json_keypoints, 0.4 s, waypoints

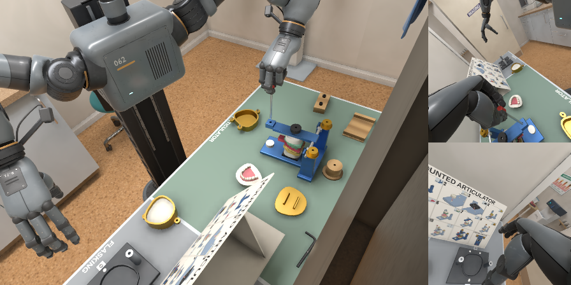R 468 -379 309, -1 0 -100, 98 -17 -1, 96, tips 17 -13 122, 29 106 123, 6 107 125, -18 107 121. L 454 211 265, -1 -5 -100, -25 97 -4, 7, tips 17 -34 123, 24 -57 124, 6 -59 124, -13 -42 57. Base. Camera 888 -260 766, -57 34 -75, 63 77 -14
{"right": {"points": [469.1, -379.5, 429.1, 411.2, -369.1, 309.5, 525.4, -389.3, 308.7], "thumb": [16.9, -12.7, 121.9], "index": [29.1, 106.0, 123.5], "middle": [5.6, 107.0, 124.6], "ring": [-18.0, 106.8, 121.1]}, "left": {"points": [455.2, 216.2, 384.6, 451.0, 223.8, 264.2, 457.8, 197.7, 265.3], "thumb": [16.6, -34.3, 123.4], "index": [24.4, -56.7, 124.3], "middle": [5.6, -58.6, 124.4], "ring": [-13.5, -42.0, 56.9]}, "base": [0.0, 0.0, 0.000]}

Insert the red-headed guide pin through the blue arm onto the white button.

{"right": {"points": [470.0, -379.3, 429.3, 412.1, -369.0, 309.7, 526.4, -388.8, 308.9], "thumb": [16.8, -12.7, 121.9]}, "left": {"points": [452.2, 214.9, 380.5, 452.2, 217.6, 260.2, 457.2, 198.3, 261.4], "thumb": [17.7, -45.5, 120.0], "index": [23.5, -50.9, 122.2], "middle": [5.6, -53.2, 122.0], "ring": [-13.3, -41.7, 57.2]}, "base": [0.0, 0.0, 0.001]}
